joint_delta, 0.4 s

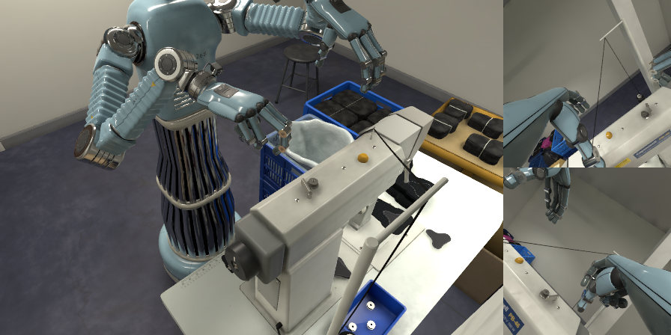R joints 53 46 -13 117 38 -80 33, 599 -126 1312, 34 9 -93, 90 24 36, 35, tips 16 63 127, 26 115 127, 7 116 128, -10 63 72, -21 61 62. L joints 86 40 -26 93 47 -109 44, 591 97 1392, 0 0 -100, -100 0 0, 108, tips 16 -23 126, 25 -155 127, 7 -155 127, -11 -156 122, -28 -156 103. Torso joints 517. Camera 993 -500 1777, -55 46 -70, 64 77 0

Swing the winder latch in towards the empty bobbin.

done
